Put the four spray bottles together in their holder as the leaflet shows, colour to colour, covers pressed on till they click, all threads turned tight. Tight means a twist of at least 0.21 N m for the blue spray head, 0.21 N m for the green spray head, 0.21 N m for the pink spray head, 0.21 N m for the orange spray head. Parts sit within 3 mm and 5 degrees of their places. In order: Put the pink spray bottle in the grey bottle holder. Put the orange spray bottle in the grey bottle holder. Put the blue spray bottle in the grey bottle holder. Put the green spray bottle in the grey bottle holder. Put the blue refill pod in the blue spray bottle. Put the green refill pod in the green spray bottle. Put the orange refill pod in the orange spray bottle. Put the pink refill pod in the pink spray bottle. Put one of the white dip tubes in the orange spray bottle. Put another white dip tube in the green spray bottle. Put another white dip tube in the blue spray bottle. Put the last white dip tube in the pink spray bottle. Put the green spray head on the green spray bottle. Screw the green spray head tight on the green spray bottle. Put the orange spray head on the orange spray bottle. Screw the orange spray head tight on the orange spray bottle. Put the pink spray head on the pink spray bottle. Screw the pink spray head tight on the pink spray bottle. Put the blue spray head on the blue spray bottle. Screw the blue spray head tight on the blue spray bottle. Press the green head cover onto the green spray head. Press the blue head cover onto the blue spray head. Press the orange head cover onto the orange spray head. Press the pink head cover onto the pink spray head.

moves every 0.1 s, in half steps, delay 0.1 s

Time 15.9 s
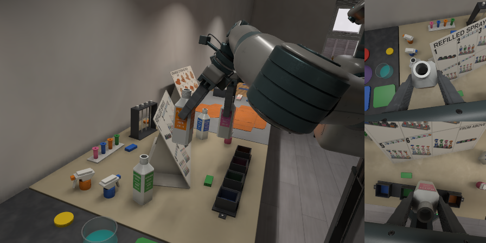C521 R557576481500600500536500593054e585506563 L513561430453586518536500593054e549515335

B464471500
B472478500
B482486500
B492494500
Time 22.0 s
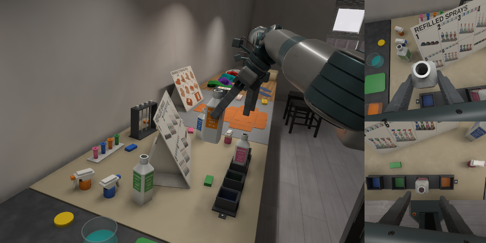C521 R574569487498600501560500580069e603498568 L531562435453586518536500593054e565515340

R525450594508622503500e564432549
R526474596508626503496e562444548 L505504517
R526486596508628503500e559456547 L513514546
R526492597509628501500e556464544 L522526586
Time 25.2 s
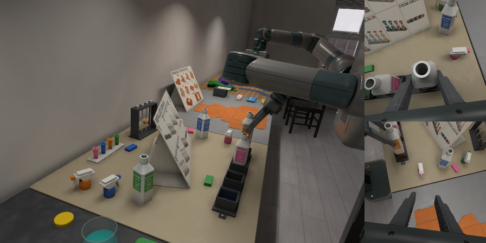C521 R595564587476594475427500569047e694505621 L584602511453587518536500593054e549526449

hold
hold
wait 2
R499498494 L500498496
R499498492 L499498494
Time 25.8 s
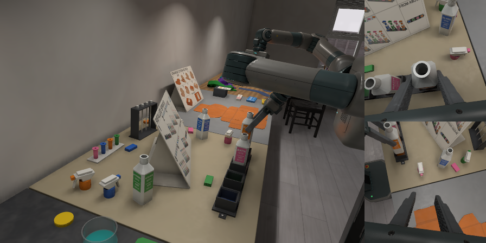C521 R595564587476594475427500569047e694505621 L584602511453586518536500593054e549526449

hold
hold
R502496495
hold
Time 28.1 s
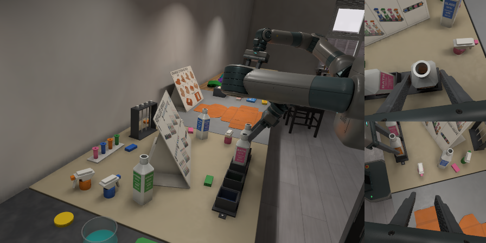C521 R594564586476594475427500569047e694505620 L584616511453586518536500593072e550537451

L501492497
L501464497
L499430498
L499386498
L499354498
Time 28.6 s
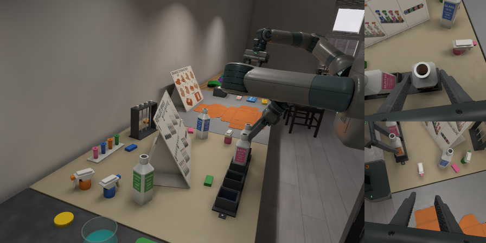C521 R594564586476594475427500569047e694505620 L584610511453586518536500593072e549531450

L496332502500502500500
L489328511500506500503
L465348539500518500500
L437382571500532500500
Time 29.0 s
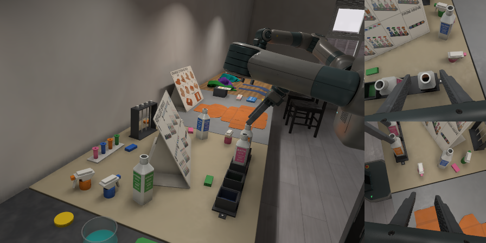C521 R595564586476594475427500569047e694505620 L583586512453586519538500593075e550513445

L410434599500544500500
L391480616500550500500
L383516624502554499500
L380534627503556501504
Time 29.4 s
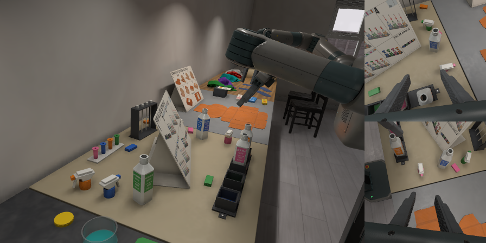C521 R594564586476594475427500569047e694505620 L570576527459587527557501582075e548512439

L380544627503558503500
L382550626503558503500
L387556622503554503500
L396564612503550503500
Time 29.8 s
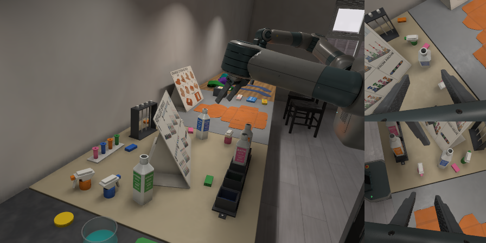C521 R594564586476594475427500569047e694505620 L552582547470587538578500562079e546521440

L421572584503538503500
L448574552503524503500
L475558524
hold
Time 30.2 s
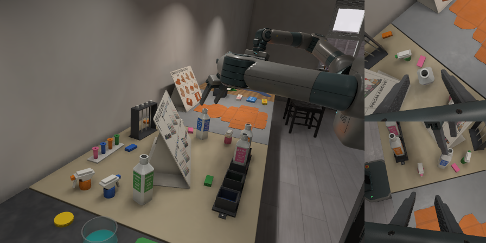C521 R594564586476594475427500569047e694505620 L540592560478587544589500546079e547530445

L498514501501502502500
hold
hold
hold
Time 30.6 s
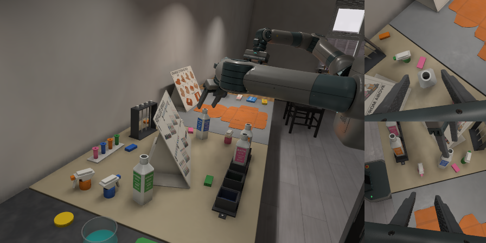C521 R595564586476594475427500569047e694505620 L539595560478587545590500544079e547532445

L503524501500488500500
L502552504502474499500
L502584504502470499500
L502602504500474500500
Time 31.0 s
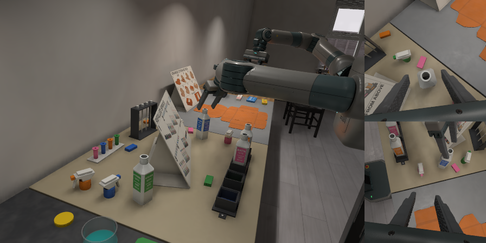C521 R594564586476594475427500569047e694505620 L539600561475587543586500550079e548535448

L500604500500484500500
L502592499
L500562496
L502534495
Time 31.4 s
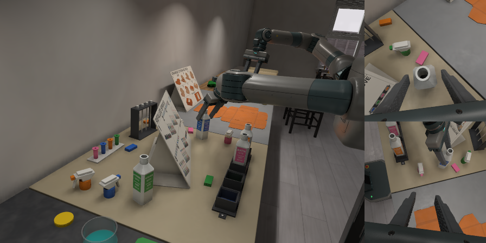C521 R594564586476594475427500569047e694505620 L539615562471587541581500558079e550544450

hold
hold
hold
L501498497500500500471
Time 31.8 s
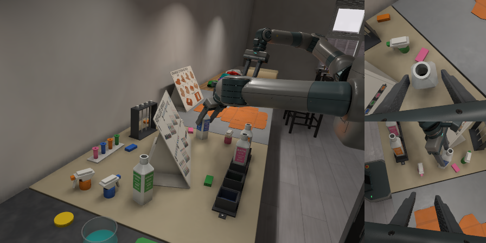C521 R595564586476594475427500569047e694505620 L539618562471587541581500558079e550545450

hold
hold
hold
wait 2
L502466495
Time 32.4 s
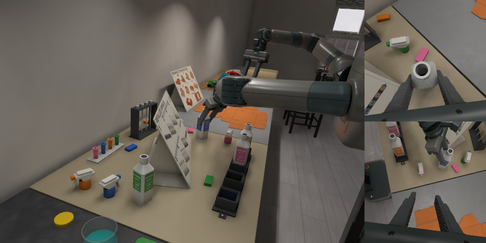C521 R594564586476594475427500569047e694505620 L539618562471587541581500558054e550545450

L503436486500494500500
L502412454500480500500
L504412412500460500500
L505432369500442500500
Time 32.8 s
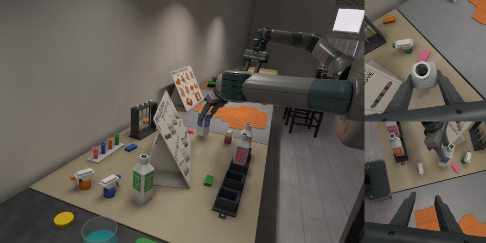C521 R594564586476594475427500569047e694505620 L539608557468587538576500565054e548538447

L505454339500430500500
L507472323500422500500
L508482314500418500500
L509484311498418501500
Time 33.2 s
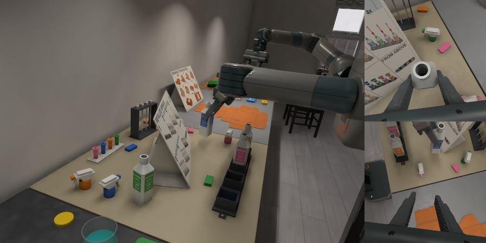C521 R594564586476594475427500569047e694505620 L540602532456586524547499588054e544533435

L510486311498416501500
L512484310498416501500
L514486309497416499500e489472433
L514486309497416499500e492436431
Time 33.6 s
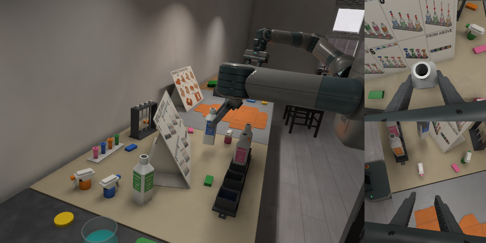C521 R594564586476594475427500569047e694505620 L542600504450586504505499600054e541531424

L514486309497416499500e498412435
L517484310498416501500e504398433
L519484309497416499500e506416421
L520486309497416499500e510418411
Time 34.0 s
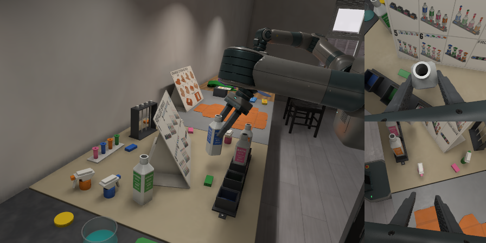C521 R594564586476594475427500569047e694505621 L544598476453586482463499593054e541518413

L522486308499414498500e512440401
L523486310499414498500e514454385
L525486313499416498500
L525494320497418499500
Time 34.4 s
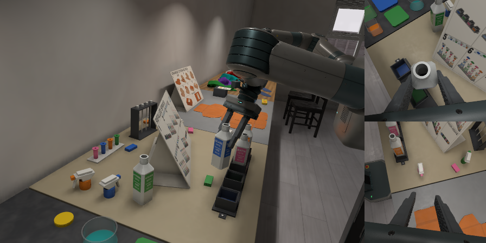C521 R594564586476594475427500569047e694505621 L547596447466587464427500568054e543509396

L524504333498424501500
L521524371498442501500
L513542414498462501500
L509540455497480499500
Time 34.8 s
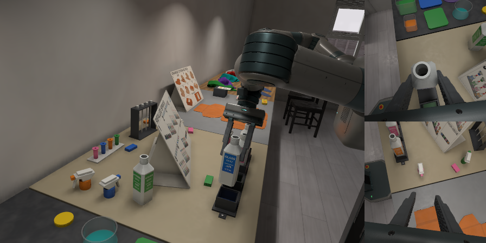C521 R594564586476594475427500569047e694505621 L549599426480587454408500540054e546512378

hold
L503510492500496500500
L503502497
hold
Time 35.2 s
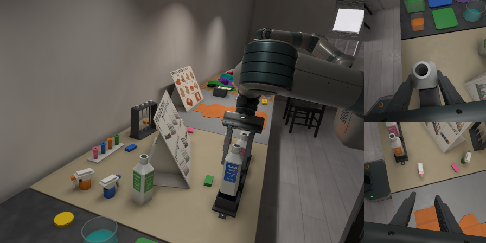C521 R594564586476594475427500569047e694505621 L550602424482586453407500536054e545515377

hold
L501508497
L500520496
L500534496
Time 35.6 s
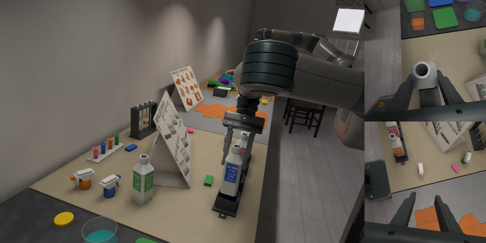C521 R594564586476594475427500569047e694505621 L550603423482586453407500536054e545516377

L500542496
L501548497e493528514
L501552497e493528514
L503550497
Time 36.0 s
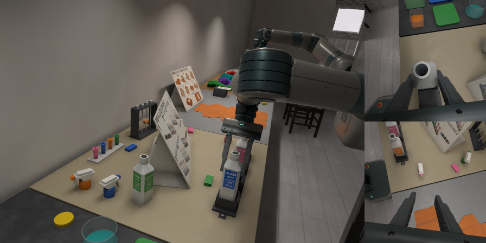C521 R594564586476594475427500569047e694505621 L550610423482586453407500536054e544520378

L501544497
L501530497
hold
hold
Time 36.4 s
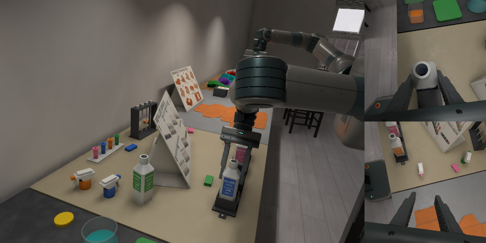C521 R594564586476594475427500569047e694505621 L550616423482586453407500536054e544523379

hold
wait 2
L504500498500500500518
hold
hold
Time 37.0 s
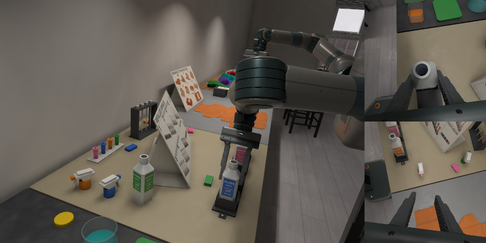C521 R594564586476594475427500569047e694505621 L550616423482586453407500536068e544524379

hold
L501494497
L501468497
L499434498
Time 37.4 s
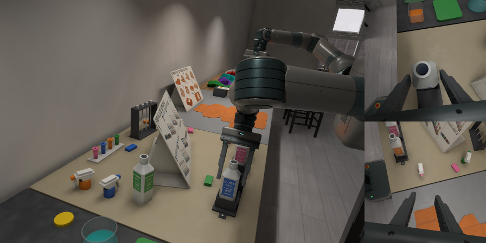C521 R594564586476594475427500569047e694505621 L550615423482586453407500536072e544523379

L499394498
L499364498e521416478
L497342499e528402473
L490336498502502499500e536394472
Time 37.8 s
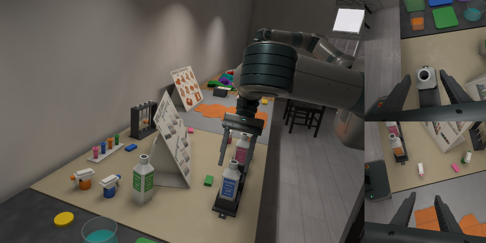C521 R594564586476594475427500569047e694505621 L549597423482587453407500536072e547512375

L462348499507506497500e545392459
L428370498515510494503e547418447
L389414500522514491500e538462436
L360458499525518487500e522506440
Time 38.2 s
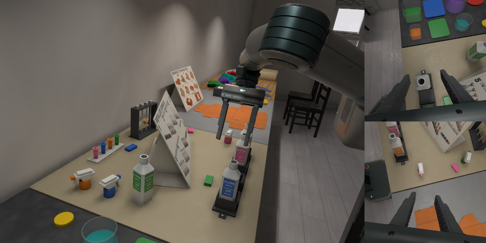C521 R595564586476594475427500569047e694505621 L541576424482590459408500540075e553498368

L343498500529520486500e509536450
L334520499529522486503e497550468
L332532500530522485500e492550482
L334538499530522485500
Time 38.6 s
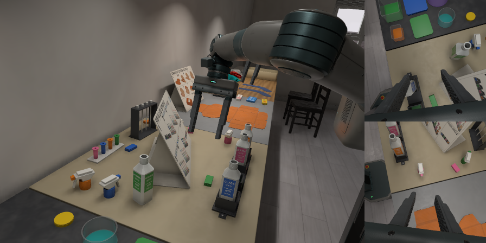C521 R594564586476594475427500569047e694505621 L517577424488596475413502550078e554504361

L337540500529522486500
L339544499529522486500
L344550501527522486500
L358558500525520487503
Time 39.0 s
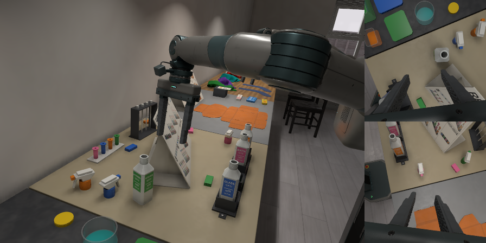C521 R594564586476594475427500569047e694505621 L492583425496600491419502559078e550512365

L393566500518516490500
L435570500511510495500
L468554501
L489532500503502501500
